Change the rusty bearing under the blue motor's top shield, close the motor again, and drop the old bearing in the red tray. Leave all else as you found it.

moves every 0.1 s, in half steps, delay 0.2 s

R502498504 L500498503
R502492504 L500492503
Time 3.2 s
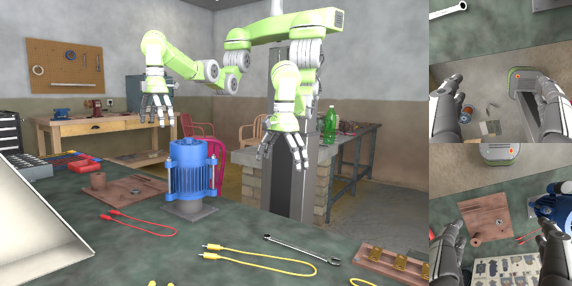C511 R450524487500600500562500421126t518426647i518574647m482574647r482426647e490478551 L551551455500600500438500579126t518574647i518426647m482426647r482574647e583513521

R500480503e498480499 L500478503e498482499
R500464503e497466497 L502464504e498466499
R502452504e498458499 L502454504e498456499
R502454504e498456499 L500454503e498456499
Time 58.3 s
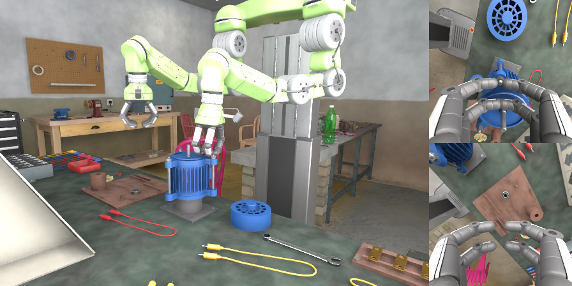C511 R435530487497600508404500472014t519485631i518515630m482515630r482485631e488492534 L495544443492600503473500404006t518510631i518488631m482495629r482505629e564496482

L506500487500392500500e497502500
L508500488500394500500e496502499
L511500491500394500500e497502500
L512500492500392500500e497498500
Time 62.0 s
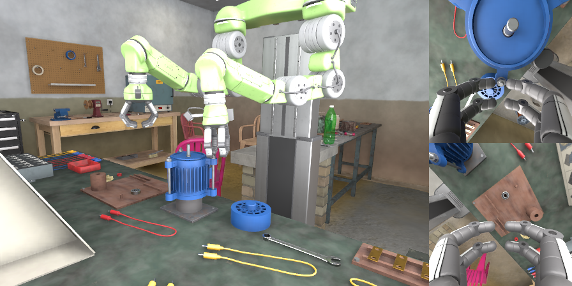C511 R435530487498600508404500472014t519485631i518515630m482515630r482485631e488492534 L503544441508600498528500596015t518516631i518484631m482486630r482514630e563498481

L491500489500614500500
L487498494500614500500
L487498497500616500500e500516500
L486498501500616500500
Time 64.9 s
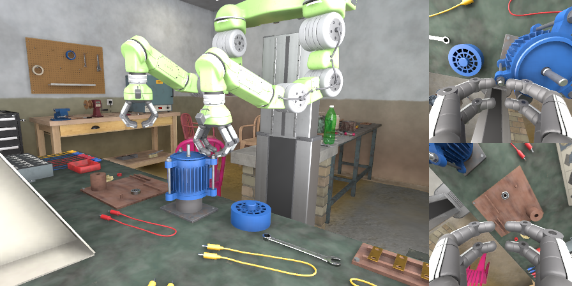C511 R435530487497600508404500472014t519485631i518515630m482515630r482485631e488493534 L501544446504600507413500550015t518515631i518484631m482485630r482515631e562503480

L502500501500498500500t500496500i500505500m500505500r500495500
L502500501500496500500t500501500i500501500m500505500r500495500
L503500503500494500500m500505500r500495500
L500500503500478500500m500505500r500495500
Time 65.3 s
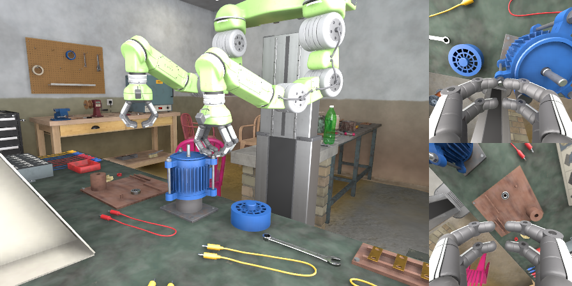C511 R435530487498600508404500472014t519485631i518515630m482515630r482485631e488492534 L501544446504600507413500549007t518511631i518488631m482490630r482510631e562503480

L495500503500458500500t500496498i500506497m500504497r500496497
L492500503500428500500i500507496r500496496
L488498505500402500500t500495498i500508496m500504496r500495496
L486498501500390500500t500495498i500509496m500505497
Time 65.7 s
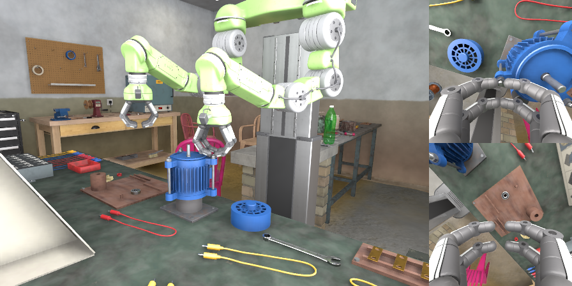C511 R435530486498600508404500472014t519485631i518515630m482515630r482485631e488492534 L500544446503600508406500533008t519512631i518488631m482494631r482507631e562503480

L486500498500388500500i500510495r500494497
L487500494500388500500t500494497i500511494m500506497
L488500492499388502500i500512494m500507497r500493496
L491500489499386502500i500513493m500508496r500492496
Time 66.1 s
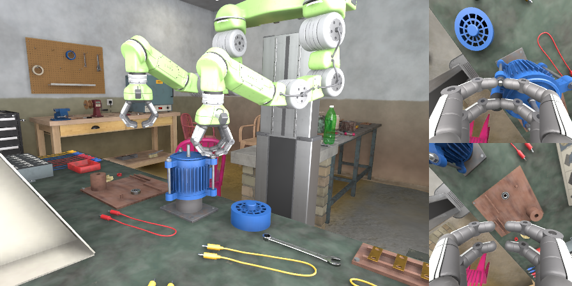C511 R435530486497600508404500472014t519485631i518515630m482515630r482485631e488492534 L497544446497600508410501457007t519511631i518488632m482494629r482506630e563500481

L492500488500388500500t500493496i500514492m500508495r500491495
L496500486500388500500
L499500486499388502500t500492496i500515491m500510494r500490494e502496501
L503500484499388502500t500492495i500516490m500511493r500489493e500506500
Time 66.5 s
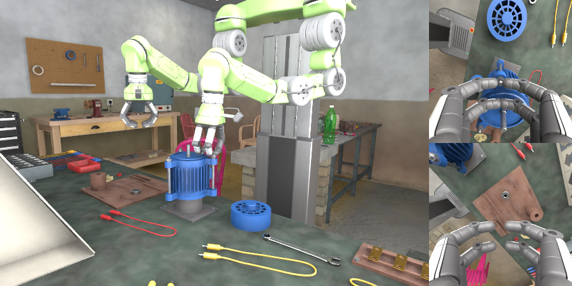C511 R435530487497600508404500472014t519485631i518515630m482515630r482485631e488492534 L495544443492600502473500404007t519511631i518488632m482494630r482506630e564497482

L505500485500388500500e498504499
L509500487500386500500t499491494i500517489m500512492r500488492e497502500
Re498502499 L512500489500388500500e498496499
L514500491500388500500e497500500
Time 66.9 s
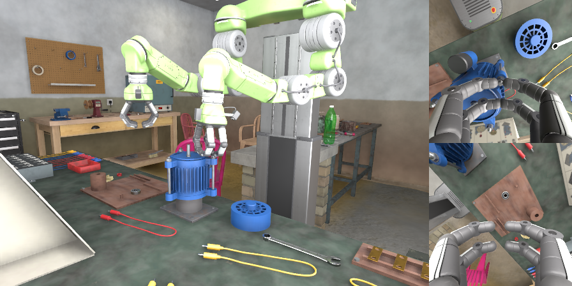C511 R435530487498600508404500472014t519485631i518515630m482515630r482485631e488492534 L496544440493600495555500416006t519511631i518488631m482495629r482505630e564497482

Re498502499 L515500495500388500500e496498499
L515500498500388500500
L516500500500386500500e496496499
L517500504498386499500e496502499
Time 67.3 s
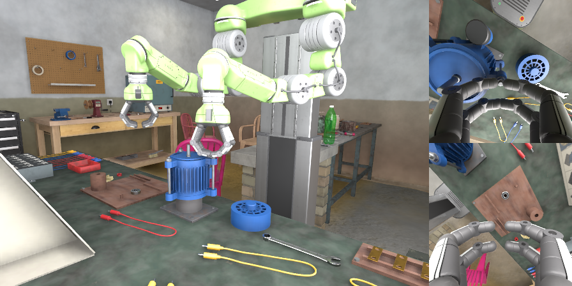C511 R435530487497600508404500472014t519485631i518515630m482515630r482485631e488493534 L498544438499600492599500485006t518511631i518489631m482495629r482505629e564496482

L516500506498388499500e497500497
L513500509500388500500e497496497
L512500513500386500500e497496497
L508500515500386500500
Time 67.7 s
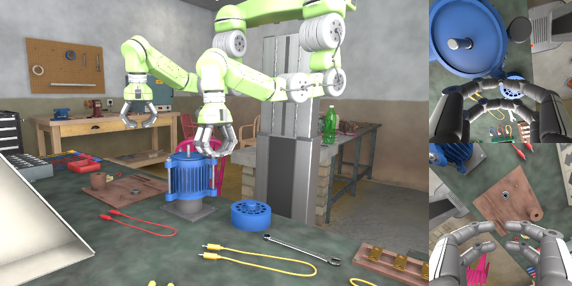C511 R435530487498600508404500472014t519485631i518515630m482515630r482485631e488492534 L502544439506600494576500564006t518512631i518489631m482495629r482505629e563495482

L505500515500388500500e497494497
L501500517500388500500e495504496
L498500517501386498500e495502496
Re498502499 L494500516501386498500e497490497
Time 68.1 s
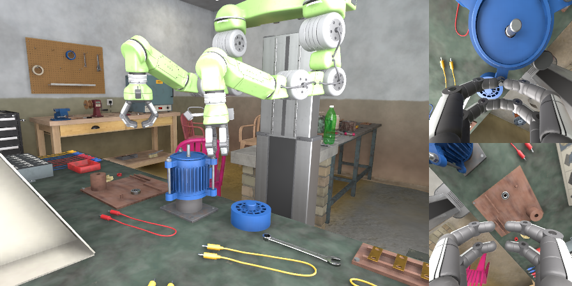C511 R435530487497600508404500472014t519485631i518515630m482515630r482485631e488492534 L503544442508600500502500600006t518512631i518489631m482495629r482505629e563493482

L493500515500392500500e498492499
L494500510500414500500
L495500506500440500500
L496500505500468500500
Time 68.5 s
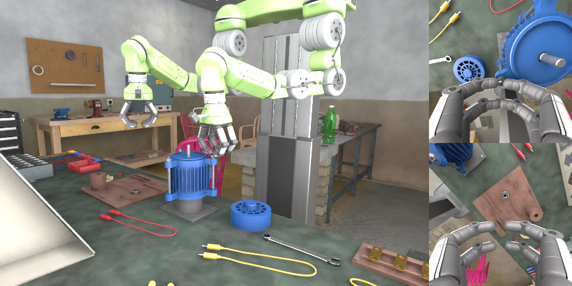C511 R435530486497600508404500472014t519485631i518515630m482515630r482485631e488492534 L502544445506600506427500568006t518511631i518489631m482495629r482505629e563493481

L500500503
hold
hold
Lt500495497i499509495m500506496r500494496
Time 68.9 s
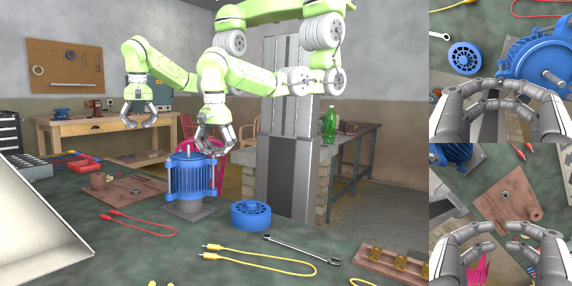C511 R435530486497600508404500472014t519485631i518515630m482515630r482485631e488492534 L501544446503600508411500545006t518511631i518489631m482495629r482505629e564490482

L502500501500502500500t500501500i500501500m500501500r500499500
L502500501500508500500i500499500m500499500r500501500
L503500500500520500500t500502500i500498500m500498500r500501500
L508500497500556500500t500503500i500497500m500498499r500502499e493516496
L512500492500594500500t500504500i500496500m500498499r500503499
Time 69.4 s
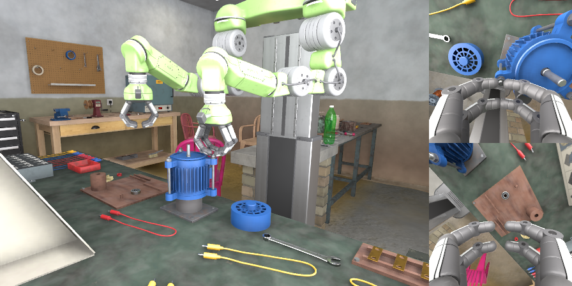C511 R435530487497600508404500472014t519485631i518515630m482515630r482485631e488492534 L501544446504600508413500549007t518512631i518489631m482493630r482507630e564490482

L510498488500612500500i500496500m500497500r500504500
L509498487500614500500t500501500m500495501r500505501
L507500485500614500500i500499500m500495501r500505501
L503498484500616500500i500501500m500496501r500504501
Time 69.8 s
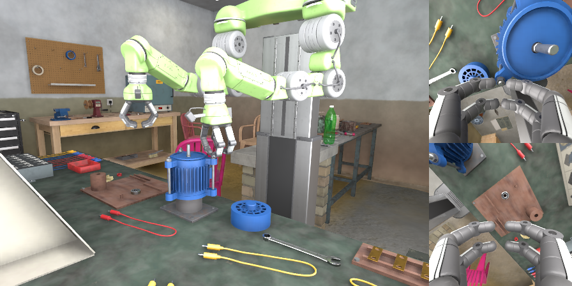C511 R435530486498600508404500472014t519485631i518515630m482515630r482485631e488492534 L503544443508600503464500593015t518516631i518484631m482491629r482510629e563494481

L498498485498616499500t501499500m500497501e496516499
L495500488500614500500
L494500489500616500500r500501500
L491498489499616502500
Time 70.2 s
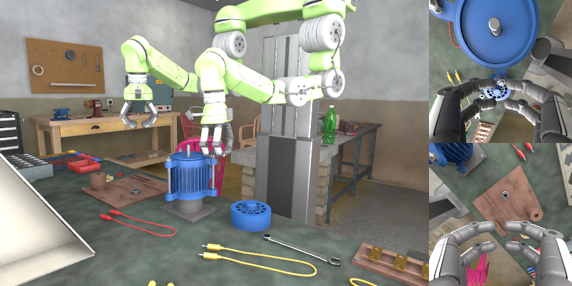C511 R435530487498600508404500472014t519485631i518515630m482515630r482485631e488492534 L503544440508600496548500588014t518515631i518485631m482486630r482514630e562498481

L487498494500616500500
L485498495500614500500
L486500501500614500500
L486500504500616500500
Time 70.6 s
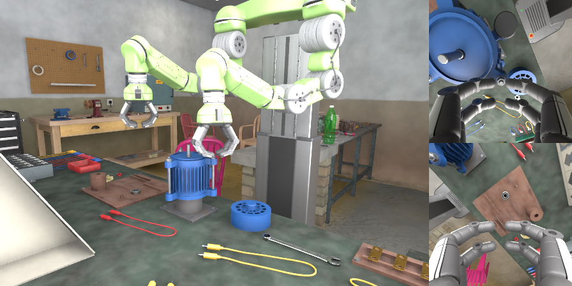C511 R435530486497600508404500472014t519485631i518515630m482515630r482485631e488492534 L500544438502600492598500520014t519515631i518485631m482485631r482515630e562504481

L488500508500616500500
L489498509500616500500
L491498513500616500500
L493498515500616500500e498500496
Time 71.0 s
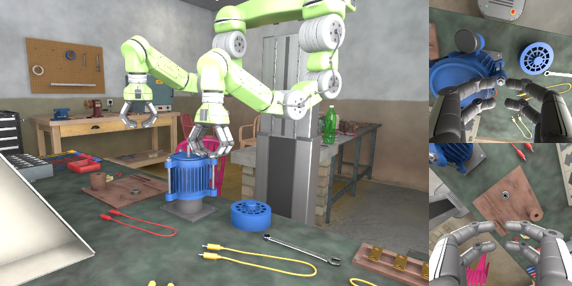C511 R435530486498600508404500472014t519485631i518515630m482515630r482485631e488492534 L496544438495600493579500438014t519515631i518485631m482485631r482515630e561509480

L497500516500614500500e500492500
L500498518500614500500
L506500518500616500500
L507498517502616501500
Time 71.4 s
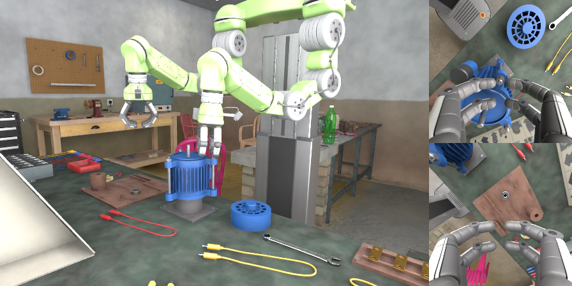C511 R435530486498600508404500472014t519485631i518515630m482515630r482485631e488492534 L494544442492600500504500400014t519515631i518485631m482485631r482515630e561509480

L509498514502614501500
L512498513500614500500
L516500512500616500500
L518500507500616500500
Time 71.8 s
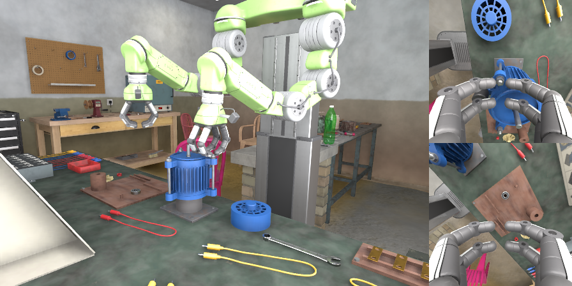C511 R435530486498600508404500472014t519485631i518515630m482515630r482485631e488492534 L496544445494600507426500433014t519515631i518485631m482485631r482515630e561510479

L519498503500614500500
L520498501500610500500
L514498499500588500500
L510500498500562500500
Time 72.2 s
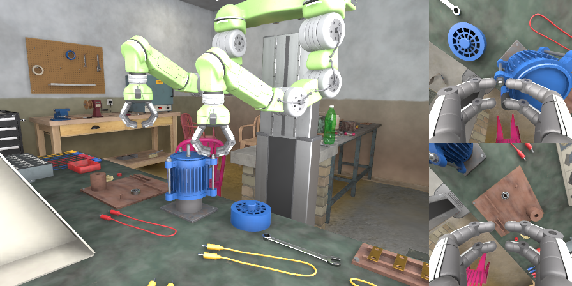C511 R435530487498600508404500472014t519485631i518515630m482515630r482485631e488492534 L499544446501600509401500513014t519515631i518485631m482485631r482515630e561506480

L506498500499532502500
L504498501499510502500
Le500490497
hold
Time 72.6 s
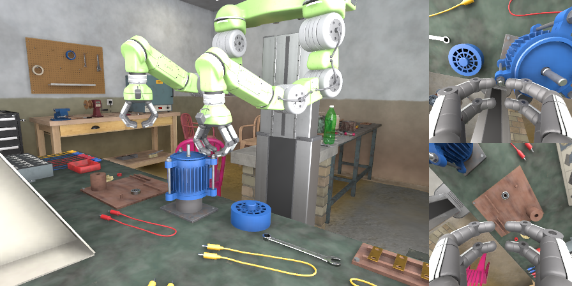C511 R435530486498600508404500472014t519485631i518515630m482515630r482485631e488492534 L501544446504600507413500550014t519515631i518485631m482485631r482515630e561504480

hold
Lt500497500i500503499m500503500r500497500
Lt500495500i500506499m500505500r500495500
hold
L502498501500498500500t500496500i500505500m500505500r500495500
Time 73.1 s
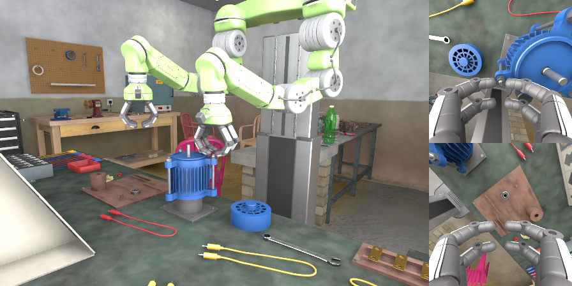C511 R435530487498600508404500472014t519485631i518515630m482515630r482485631e488492534 L501544446504600507413500550013t519514631i518485631m482486631r482515630e562504480

Lt500501500i500499500m500505500r500495500
L502500501500494500500i500500499m500505500r500495500
L499502502500478500500t500500499i500501499m500502500r500498500
L496500505500456500500t500496498i500507497m500504497r500496497
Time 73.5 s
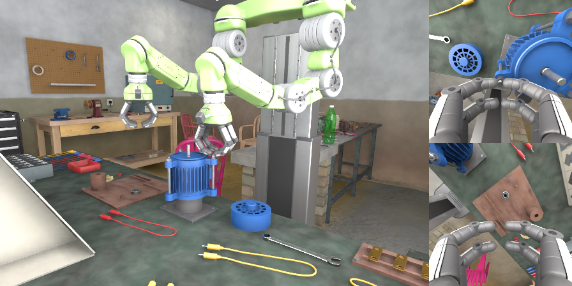C511 R435530487498600508404500472014t519485631i518515630m482515630r482485631e488492534 L501544446504600507413500549007t519511631i518488631m482491631r482509631e562504480

L492498503500428500500
L487498502502404501500t500495498i500508497m500504497r500496497
L486500501500392500500i500509496m500505497r500495497
L486500498500390500500t500495497i500510495
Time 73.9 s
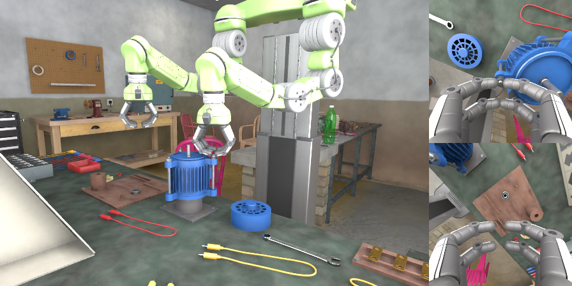C511 R435530486498600508404500472014t519485631i518515630m482515630r482485631e488492534 L500544446502600508402500518007t519511630i518488631m482494630r482506630e562503480

L487500494500390500500i500511494m500506496r500494496
L489500491500390500500
L491500489500390500500t500494497i500513493m500507496r500493496
L493500486499390502500t500493496i500513492m500508495r500492495
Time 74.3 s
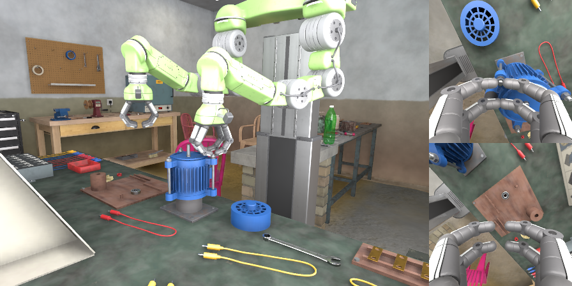C511 R435530486497600508404500472014t519485631i518515630m482515630r482485631e488492534 L496544445495600507420500440007t519511630i518488631m482494629r482506629e563500481

L496500486499390502500
L499500486500390500500t499492495i500515491m500510494r500490494
L503500484500390500500e500498500
L505500485500390500500t500491495i500516490m500511493r500489493e500504500
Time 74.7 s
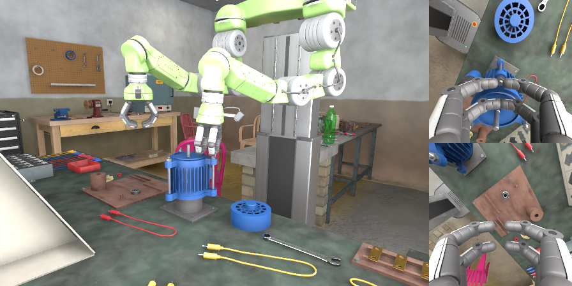C511 R435530487497600508404500472014t519485631i518515630m482515630r482485631e488492534 L495544442491600501491500400006t519511630i518488631m482494629r482506629e564497482

L508500488500390500500e497504500
L510500488500392500500e497498500
L514500491500390500500e497498500
L515500495500390500500e497496500
